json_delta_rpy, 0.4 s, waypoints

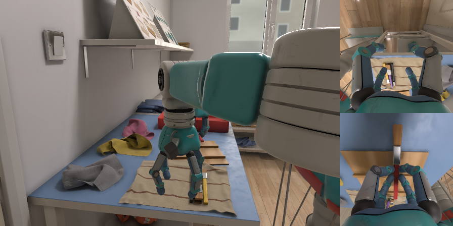R 406 -286 48, -1 10 -99, -83 56 7, 15, tips 0 -14 123, 15 0 123, 0 14 123, -15 0 123. L 443 208 112, -1 1 -100, 74 67 0, 70, tips 0 42 123, 41 0 123, 0 -42 123, -41 0 123. Base. Camera 405 646 371, 12 -96 -24, -99 -13 0

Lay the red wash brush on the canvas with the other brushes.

{"right": {"position": {"x": -13.3, "y": 157.6, "z": 44.8}, "rotation": {"roll": -2.8, "pitch": -0.1, "yaw": -5.3}, "grip": 0.00, "thumb": {"thumb_x": 0.0, "thumb_y": 8.3, "thumb_z": -4.0}, "index": {"index_x": -11.4, "index_y": 0.0, "index_z": -6.1}, "middle": {"middle_x": 0.0, "middle_y": -13.0, "middle_z": -7.0}, "ring": {"ring_x": 11.6, "ring_y": 0.0, "ring_z": -5.5}}, "left": {"position": {"x": 0.1, "y": 0.1, "z": -0.1}, "thumb": {"thumb_x": 0.0, "thumb_y": 0.3, "thumb_z": 0.0}, "index": {"index_x": 0.4, "index_y": 0.0, "index_z": 0.0}, "middle": {"middle_x": 0.0, "middle_y": -0.4, "middle_z": 0.0}, "ring": {"ring_x": -0.3, "ring_y": 0.0, "ring_z": 0.0}}, "base": {"forward": 0.1, "left": 0.0, "turn_left": 0.0}}
